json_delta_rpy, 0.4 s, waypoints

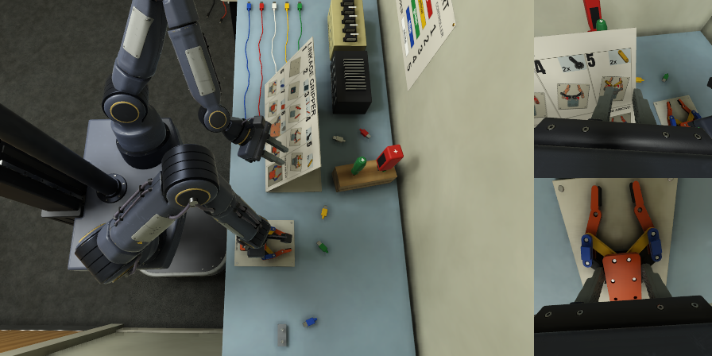R 395 -153 836, 0 0 -100, -3 -100 0, 56. L 473 62 1035, 76 -25 -60, -31 -95 0, 28. Base. Camera 431 -277 1917, 0 30 -96, 100 -3 -1

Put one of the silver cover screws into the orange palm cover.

{"right": {"position": {"x": 4.5, "y": -18.0, "z": 28.4}, "rotation": {"roll": 0.0, "pitch": 0.0, "yaw": 6.1}}, "left": {"position": {"x": -0.3, "y": 0.4, "z": 0.2}}}
